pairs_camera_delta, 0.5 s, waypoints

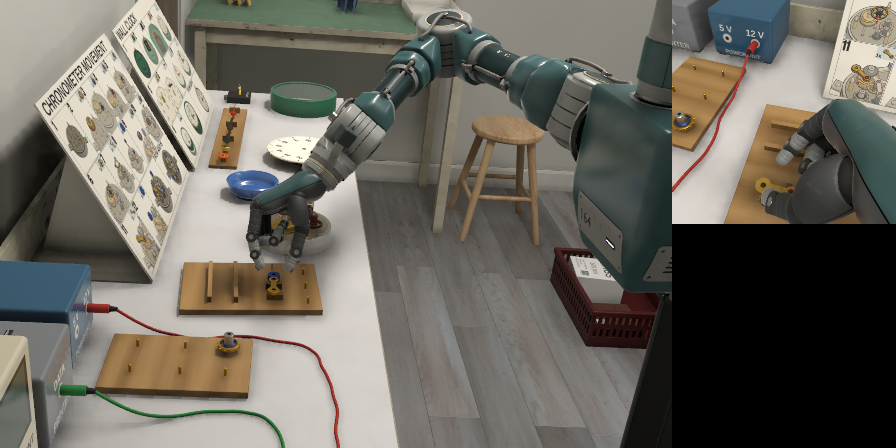R -88 53 1192, -6 99 -13, -100 -6 -4, 14, tips 15 27 125, 15 67 126, 7 44 74, -10 40 66, -21 39 60. Camera 623, 8 -90 -43

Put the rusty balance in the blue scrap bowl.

position x=+23 y=-64 z=+54 rotation rx=+16.6 ry=-10.8 rz=-0.2 grip=-1 thumb thumb_x=+0 thumb_y=+0 thumb_z=+0 index index_x=+0 index_y=-1 index_z=+0 middle middle_x=+0 middle_y=+0 middle_z=+0 little little_x=+0 little_y=+0 little_z=+0
